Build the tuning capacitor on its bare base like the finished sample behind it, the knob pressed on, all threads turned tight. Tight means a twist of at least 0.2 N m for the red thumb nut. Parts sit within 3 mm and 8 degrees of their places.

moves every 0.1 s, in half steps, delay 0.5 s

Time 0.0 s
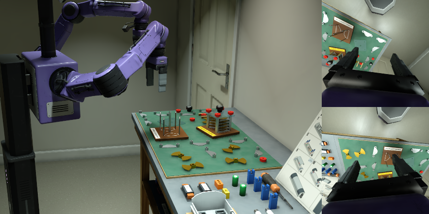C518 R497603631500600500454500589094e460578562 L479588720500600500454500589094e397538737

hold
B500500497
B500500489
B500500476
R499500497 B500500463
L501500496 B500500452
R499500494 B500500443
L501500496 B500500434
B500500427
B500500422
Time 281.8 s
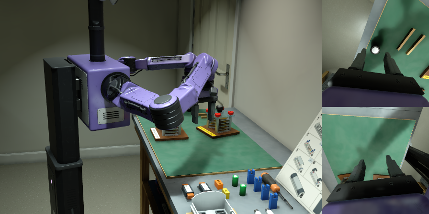C518 R543629607500600500410500457060e506596534 L542656755500600500546500411052e459608764

L500500500500498500469
hold
hold
hold
L500496500
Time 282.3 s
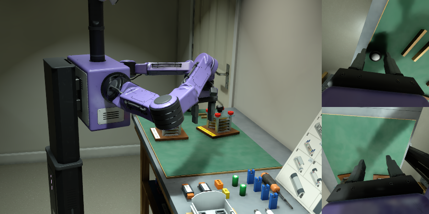C518 R543629607500600500410500457060e506596534 L542664756500600500546500411052e459612764

L500478500
L499454497
L495434482500496500500
L487428462500492500500
L476432428500486500500e494470508
L467442401500482500500
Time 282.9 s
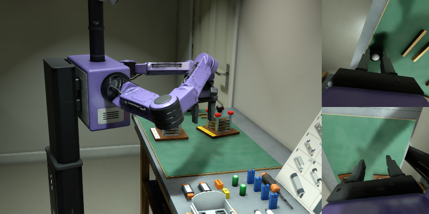C518 R543629607500600500410500457060e506596534 L542663756500600500546500411032e459611764

L460452380500476500500
L458460371499472502500
L457464366499470502500e512466493
L456468365499470502500
L454470364499468502500
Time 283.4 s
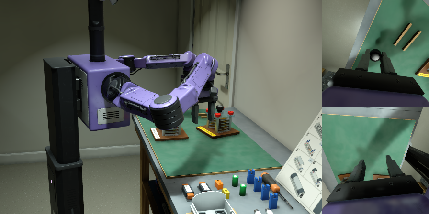C518 R543629607500600500410500457060e506596534 L539649745501600500553500415032e458604766

L454470364499468502500
L455470362497468501500e537456462
L455470362497468501500e539454456
L457470363497470501500e543454447
L456472367500472500500e543450440
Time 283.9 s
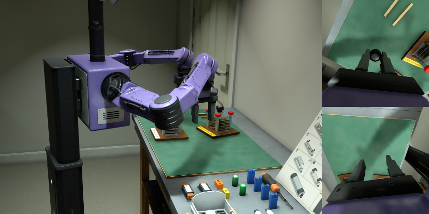C518 R543629607500600500410500457060e506596534 L530641717501600501570500428032e461596764

L457476373500476500500e541454436
L460482384500478500500e537458433
L468492407499484502500e529472445
L478500432497488501500
L488504463
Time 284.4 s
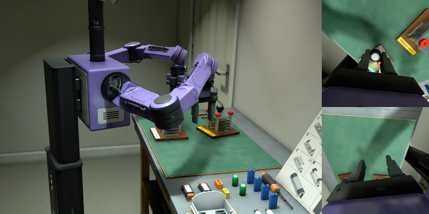C518 R543629607500600500410500457060e506596534 L520634687500600500585500447032e469585754

L494502484
L499500497500500500500
L500500500
hold
hold
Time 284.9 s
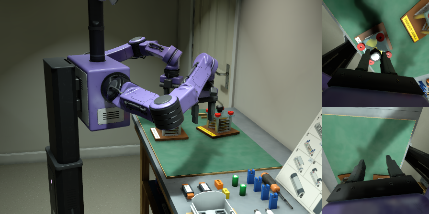C518 R543629607500600500410500457060e506596534 L514632668500600500590500457032e475579743

L499504502
L499510502
L499514502
L500516500
L500516500
L500516500
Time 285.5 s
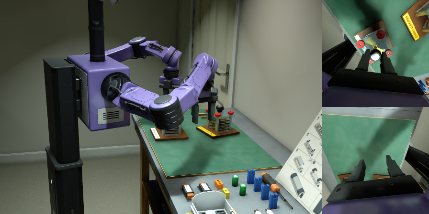C518 R543629607500600500410500457060e506596534 L514633667500600500590500457032e476579742

hold
hold
hold
L500506500500500500507
L500506500500502500500
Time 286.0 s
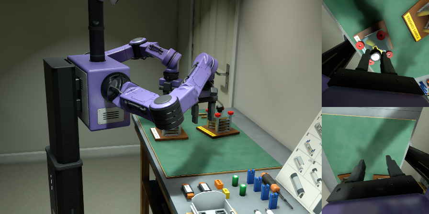C518 R543629607500600500410500457060e506596534 L514636668500600500590500457032e476580743

L500506500500512500500
L502506501500522500500e504518501
L502506501500532500500
L502506501500534500500
L502506501500536500500
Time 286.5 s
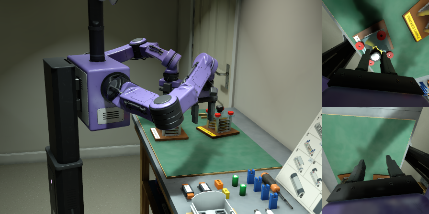C518 R543629607500600500410500457060e506596534 L514636668500600500590500457033e476581743

L502506501500534500500
L500506500500534500500e504522501
L500506500500536500500
L500506500500536500500
L500506500500536500500
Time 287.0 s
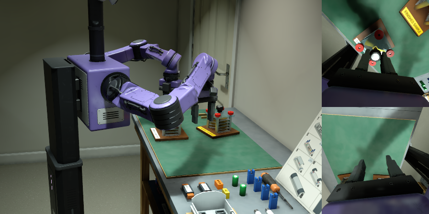C518 R543629607500600500410500457060e506596534 L514636668500600500581500442033e476583743

L500506500500534500500e504526501
L500506500500534500500
L502506501499536502500
L502506501499536502500
L500506500500536500500
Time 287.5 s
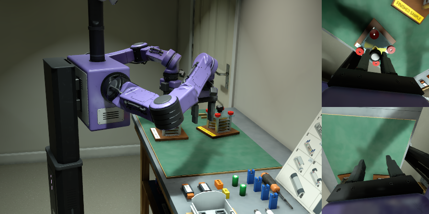C518 R543629607500600500410500457060e506596534 L514636668500600500563500423033e477587743

L500506500500534500500
L500506500500524500500
hold
hold
hold
